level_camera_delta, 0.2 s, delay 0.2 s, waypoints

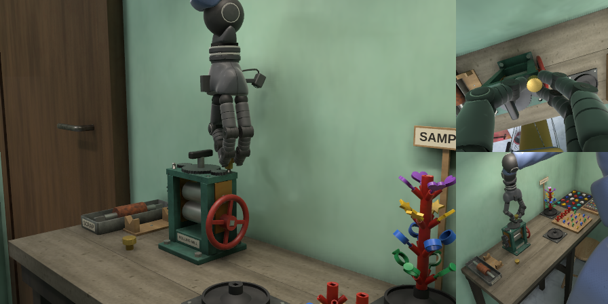R -2 153 952, 2 100 -3, 39 -4 -92, 15, tips 0 -18 176, 15 19 178, -15 19 178. Camera 1172, 0 15 99, 100 1 0

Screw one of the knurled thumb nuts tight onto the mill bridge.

R501505500500500500486t500514494i500489496m500490496
